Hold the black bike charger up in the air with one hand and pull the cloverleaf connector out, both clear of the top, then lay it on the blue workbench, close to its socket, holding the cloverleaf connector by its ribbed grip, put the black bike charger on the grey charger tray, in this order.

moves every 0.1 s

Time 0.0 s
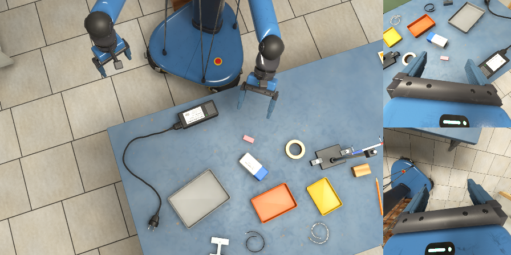C580 R431782357499599486423490437094e444752440 L551791318486566426408519535094e547756441

hold
B501500501
B504499504
B509498508
B514497511
B518497514
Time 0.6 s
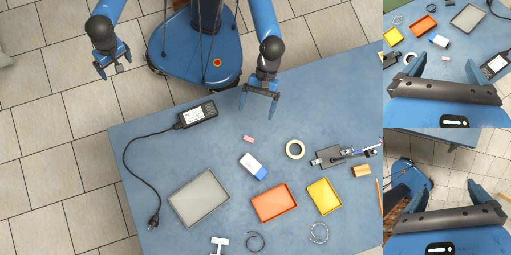C580 R432782354499599485424490436094e443752435 L552790317487566426408519533094e546756438

B521496518
B525495521
B528494524
B531494527
B533494529
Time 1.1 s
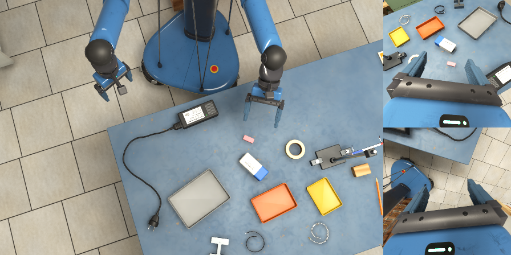C580 R434782334500599485430490429094e438752417 L557791308494566425405519525094e541756429

B535494530
B537493532
B538493533
B539493533
B539493533
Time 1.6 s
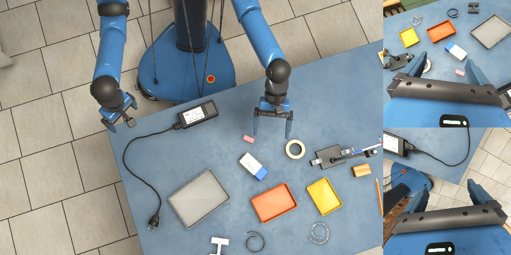C580 R441782307502599486440490421094e434752391 L566791297503566425403519513094e535756415

B538493532
B537493532
B536494531
B533494529
B531494527
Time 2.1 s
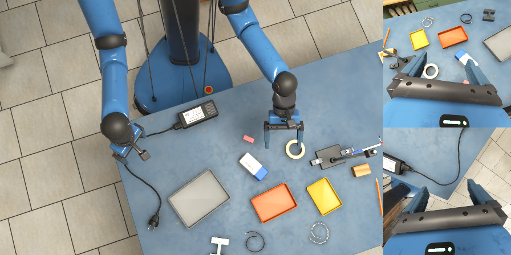C580 R450782282504599486450490414094e434752365 L576791288512566426402519501094e531756401

B529494524
B525495521
B521496519
B518497516
B514497512
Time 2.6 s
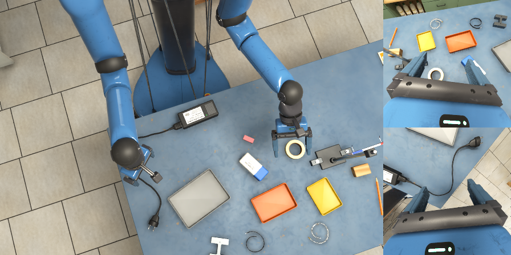C580 R458782267505599487457490410094e435752347 L583791282518566427402519493094e529756392

B509498508
B505499504
hold
hold
hold
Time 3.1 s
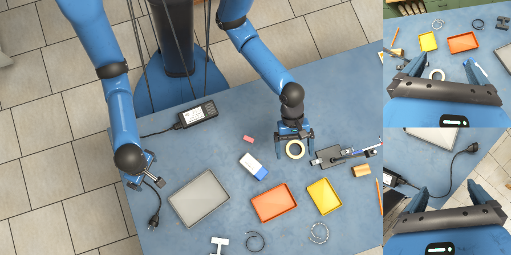C580 R460782264505599487458490410094e436752344 L585791281519566427402519491094e528756390

hold
hold
R502502505500497498460 L491502500501503500500
R503504511501494495460 L480504502501507501500
R504505516501491493460 L467507505502512501500
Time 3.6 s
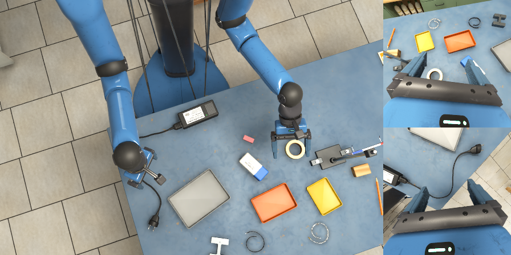C580 R461783266509599488462492408093e435753346 L581792281515567427402519497094e528755391

R506506520501489492500 L457509506503516501500
R507506521501488491473 L452509506503518502500
R506506521501488491500 L451510507503519502500
R506507521501489491500 L452511507504519502500
R507507520502488491500 L453511509504519502500
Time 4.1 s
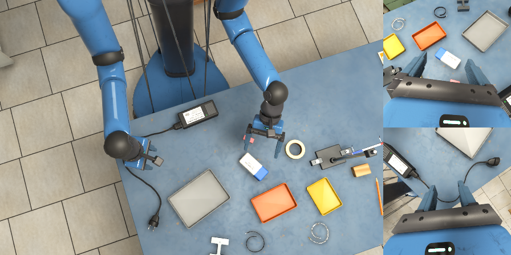C580 R464787278528596493482498402052e431755356 L555797285489571431406516530094e527754397

R506507520502488491500 L456510512503519502500
R506507521501489491500 L459510515503519502500
R506506522501489491500 L461510519504518502500
R505506522501488491500 L463511524504518502500
R505506521502488491500 L465511530503518502500
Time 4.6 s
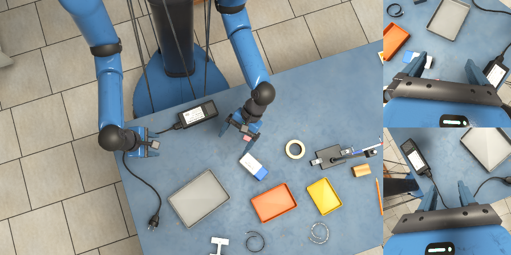C580 R467791290544590504505502400052e429756364 L532803294465575444422510562094e528753402

R506506521502488491500 L467512536503518502500
R506506522501488491500 L470512543504519502500
R505506522501489491500 L474512547504519502500
R505506522502489491500 L478512546503518502500
R505506521501489491500 L480511543503517502500
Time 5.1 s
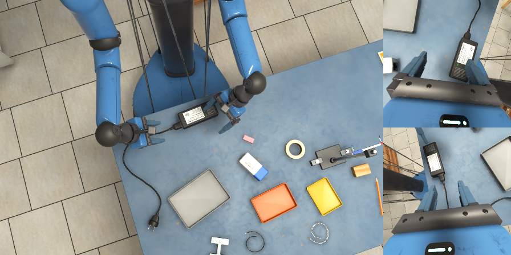C580 R470794302557580518528502404052e428756370 L516810317446576465448503586094e526750413

R504505518501490493500 L485508534503513501500
R503503513501492495500 L491505523502508501500
R502502506501496497500 L496502511501504501500
hold
R500500500500500500500
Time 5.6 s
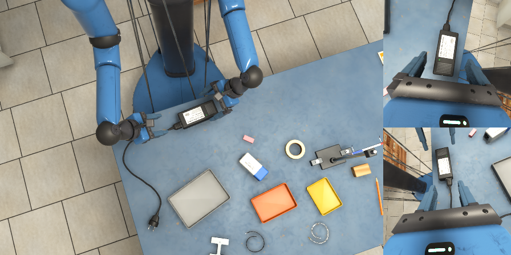C580 R472796308561575526539500408052e428756372 L511813328441576475461500592094e524748417

L500500499
L499501499
L495507498
L491514497
L488520495
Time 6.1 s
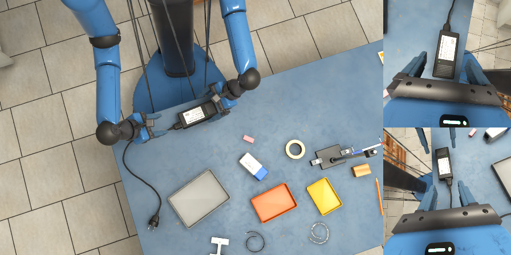C580 R471796308561575526539500408052e428756372 L509816327441576475461500592094e527748416

L486524494500500499500
L487523495
L490521496500500500500
L492518497
L493515498
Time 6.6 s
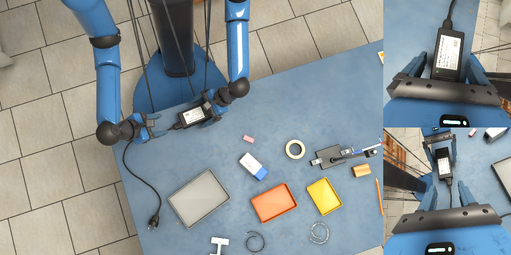C580 R472796308561575526539500408052e428756372 L502828324441577475461500592094e534751412

L496509499
hold
hold
L500499500500500500460
L500499500500500500460
L500500500500500500460
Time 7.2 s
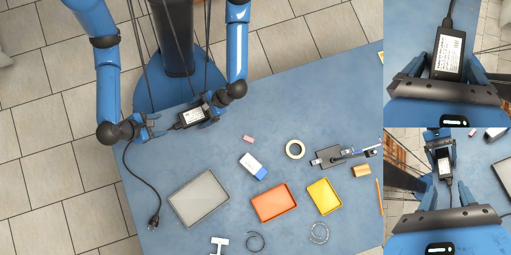C580 R472796308561575526539500408052e428756372 L501831324441577475461500592094e535751410

hold
L500500500500500500460
L500500500500500500460
L500500500500500500490
L500500500500500500490
L500500500500500500490
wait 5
L500492500
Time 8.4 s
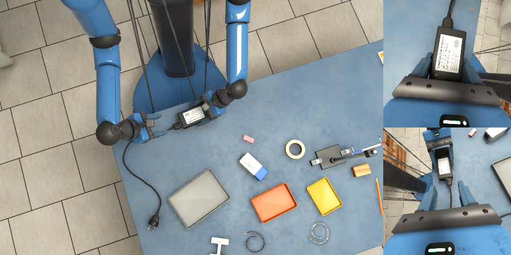C580 R472796308561575526539500408052e428756372 L501831324441577475461500592069e535751410

L500484500
L500472500
L500462500
L500458501
L500460500
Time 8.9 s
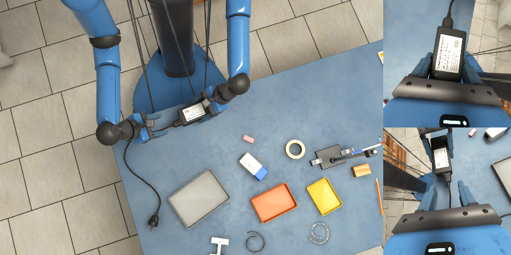C580 R472796308561575526539500408052e428756372 L502815324441577475461500592069e535749416

L500470500
L499480499
L499489500
L500496500
hold
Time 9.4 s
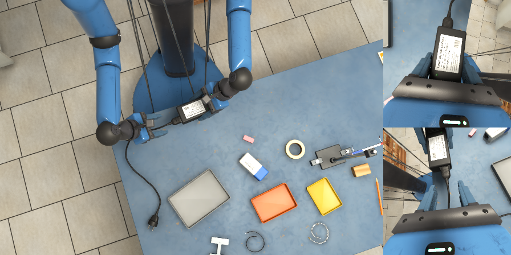C580 R472796308561575526539500408052e428756372 L501805324441577475461500592069e535748417

hold
hold
hold
R505503503
R511507505
R517511507
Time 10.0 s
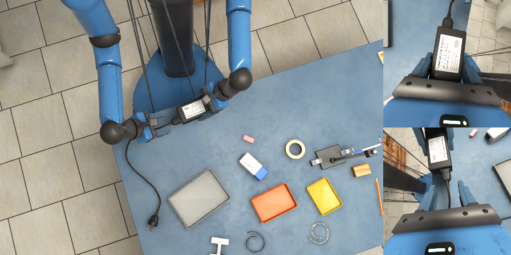C580 R475798309561575526539500408052e427756373 L501805324441577475461500592069e534748417

R520513509500500499500
R517512509
R513509506
R511508504
R509507504
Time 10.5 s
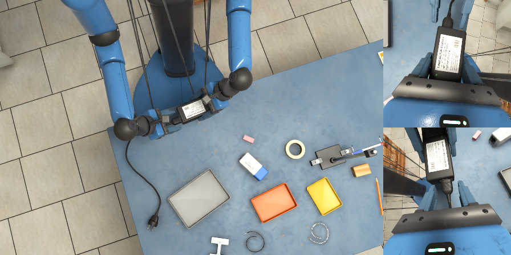C580 R483804313561575526539500408052e427756375 L501805324441577475461500592069e534748417

R504504502
R501501501
hold
R500499500500500500460
R500500500500500500460
R500500500500500500460
R500500500500500500460
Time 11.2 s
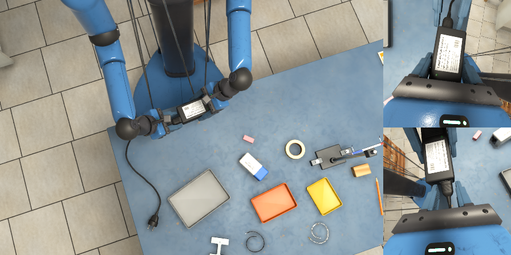C580 R484805313561575526539500408033e427756375 L501805324441577475461500592069e534748417

R500499500500500500467
hold
hold
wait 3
R496500499
R493500498
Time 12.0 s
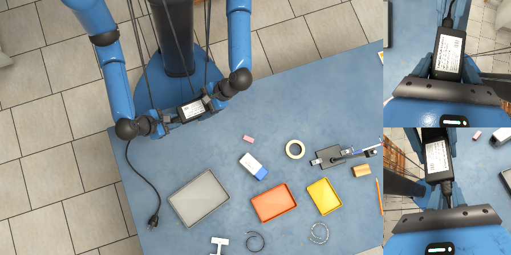C580 R483805313562574526539500408025e427756375 L501805324441577475461500592069e535748417

R490500497 L501499501500500500500
R488500495
R487500494
R488499495
R489499495
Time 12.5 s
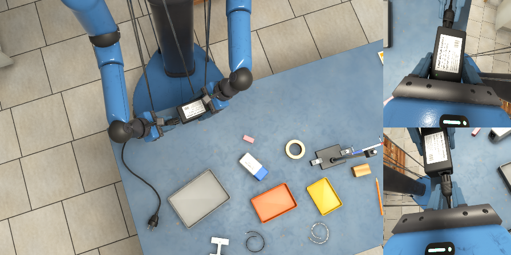C580 R479805311561575526539500408025e427756374 L501805324441577475461500592069e534748417

R489500496 L500499500
R493500498
hold
hold
hold
hold
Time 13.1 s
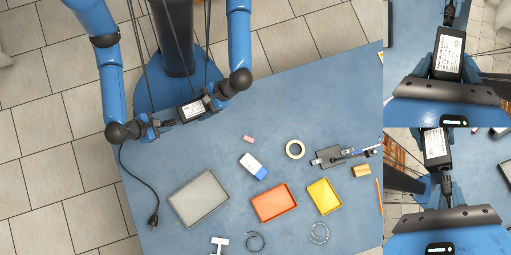C580 R476805310561575526539500408025e427756373 L501805324441577475461500592069e534748417

R502507501499500501500
R504516501499500503500
R506527503498500504500
R508535503497500505500
R509537504497500506500
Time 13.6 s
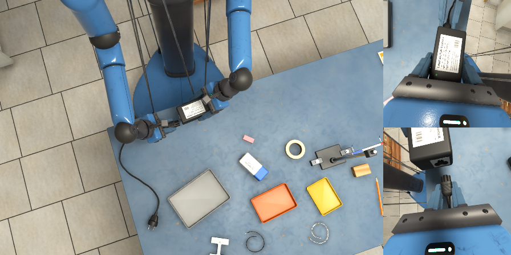C580 R479818311556579524539500408025e427756373 L501805324441577475461500592069e534748417

R509533504497500506500
R507525503
R505517502499501502500
R505513502
R504510502
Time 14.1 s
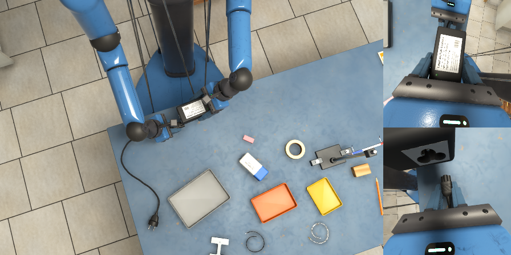C580 R483830313552583522539500408025e427756372 L501805324441577475461500592069e534748417

R503505502
R501501501
hold
hold
R500500500500500500520
hold
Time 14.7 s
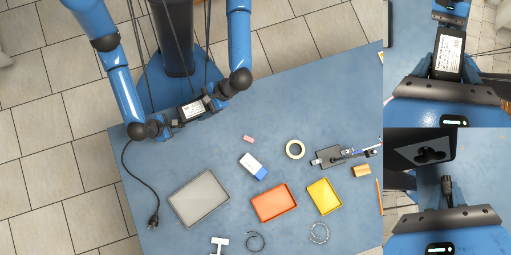C580 R483831313552583522539500408025e428756372 L501805324441577475461500592069e534748417

hold
hold
hold
hold
R499498500 L501498499
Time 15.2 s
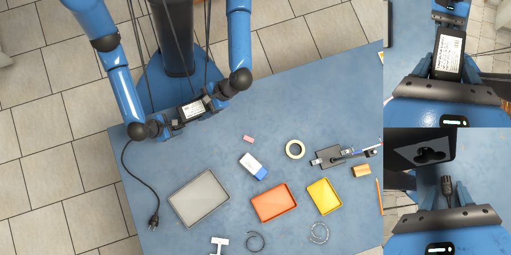C580 R483831313552583522539500408045e428756371 L501805324441577475461500592069e534748417

R496492499 L503495494
R493485497 L505492487500498500500
R490476495500501499500 L509487476500497500500
R487470495501504498500 L511485466500497500500
R487467494502510495500 L508491457500496500500
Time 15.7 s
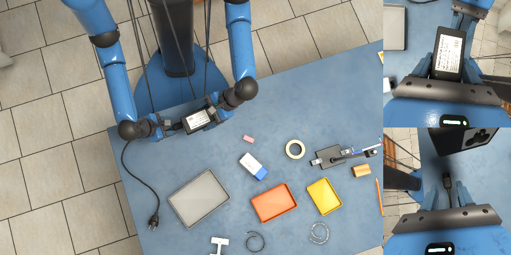C580 R478819310555581519534499406045e427756375 L506800311442577473457500590069e533752409

R487466492502514493500 L504499452500496500500
R487466491502516492500 L501504450499496500500
R487466491502516492500 L500507450499496500500
R489472494501513494500 L499510450500496500500
R492480496501509496500 L498511451500496500500
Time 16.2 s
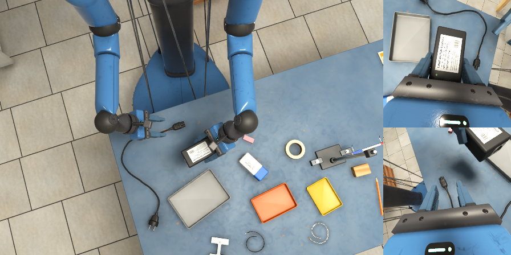C580 R472803306568574506509499400045e427756383 L506804286444577469451499587069e535756383

R496490498501505497500 L497512452499496500500
L496512452499496500500
R500500500 L496512452500496500500
L497512452500497500500
L497512455499497499500
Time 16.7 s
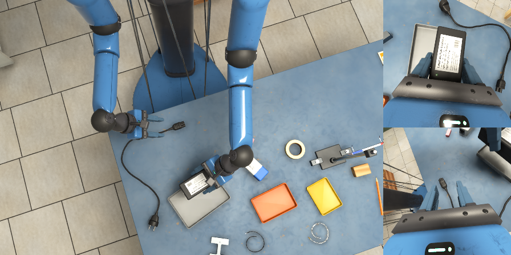C580 R471801305570572503505500400045e427756384 L504813255446576465445499584069e535754357

L497510460499497499500
L498507471500497500500
L499504482
L500502493
L500499499
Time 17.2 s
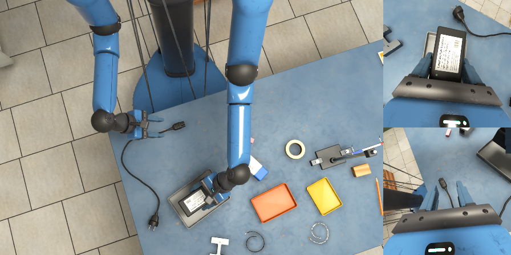C580 R471801305570572503505500400045e427756384 L504816244447577464443499582069e535748342

hold
hold
hold
hold
L501506500
L501513499499500500500
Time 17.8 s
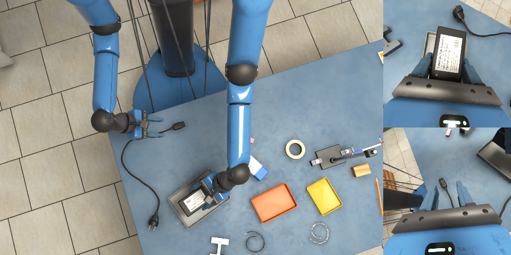C580 R471801305570572503505500400045e427756384 L504817244447577463443500582069e535748341

L501516499
L501518499
L501516500
L501512500
L500511501
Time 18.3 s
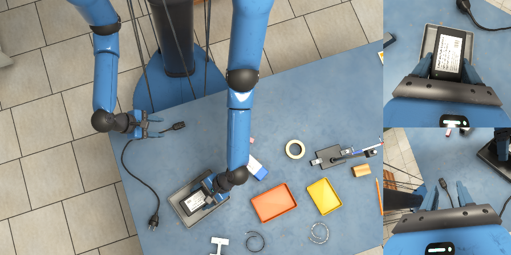C580 R471801305570572503505500400045e427756384 L504827243447576463443500582069e535745336

L500509500
hold
L500500501
L500499501
hold
L500500500500499500517
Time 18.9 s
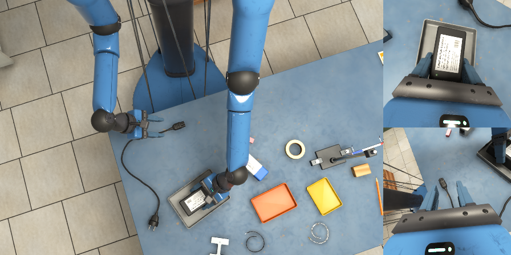C580 R471801306570572503505500400045e427756384 L504830243447576463442500582069e535744334

hold
hold
hold
L500500501
hold
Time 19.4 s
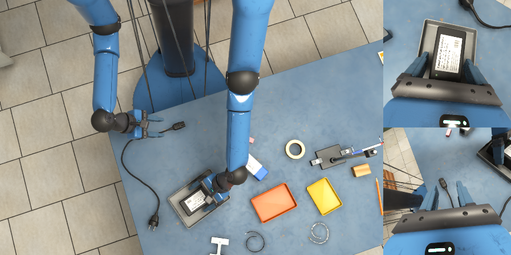C580 R471801306570572503505500400045e427756384 L504830243448576462442500581086e535744334

L500498501
L502491501
L504483503
L506476507
L508469511
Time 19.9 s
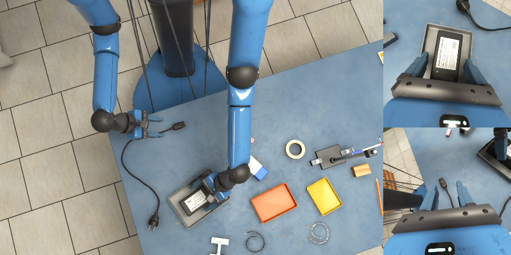C580 R471801305570572503505500400045e427756384 L505824244448576462442500581086e536748341

L512466520
L515465528
L516466532
L515469532
L511476525
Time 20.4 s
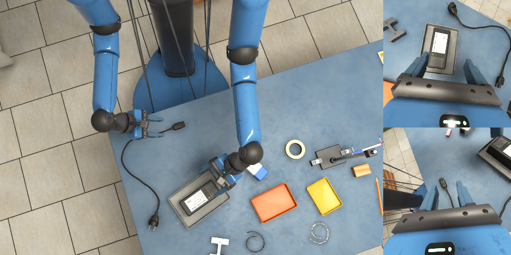C580 R471800306570572503505500400045e427756384 L513804259448576462442501581086e537755361

L507485516
L503493507
hold
hold
hold
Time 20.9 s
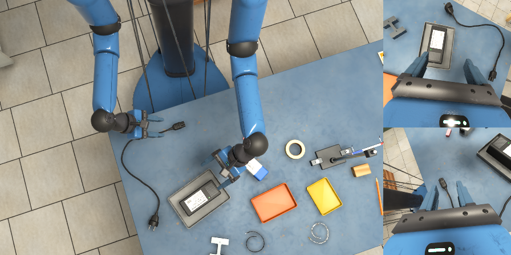C580 R471801306570572503505500400045e427756384 L515800264448576462442500581086e537755365

hold
hold
hold
hold
hold
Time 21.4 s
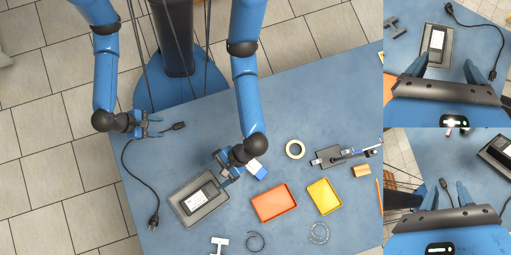C580 R471800306570572503505500400045e427756384 L515800264448576462442500581086e537755365

hold
hold
hold
hold
hold
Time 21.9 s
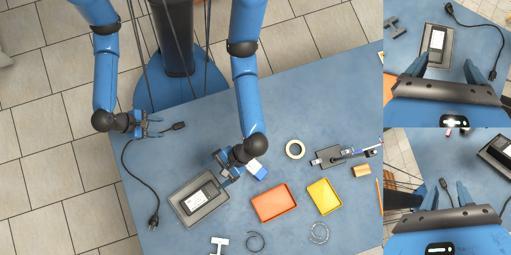C580 R471801306570572503505500400045e427756384 L515800264448576462442500581086e537755365

done
